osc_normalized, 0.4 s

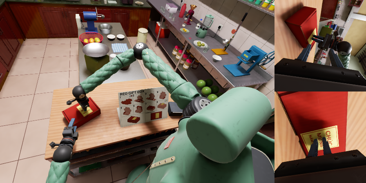R 790 -120 88, 3 -1 -100, 95 -32 3, 16. L 710 43 183, 52 -80 -29, 16 -24 96, 60. Base. Camera 257 257 1006, 21 -63 -75, -88 -45 13

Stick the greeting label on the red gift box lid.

[0.008, -0.012, 0.147, 0.000, 0.000, 0.000, 0.70, 0.012, -0.001, -0.009, 0.000, 0.000, 0.000, -0.09, 0.000, 0.000, 0.000]
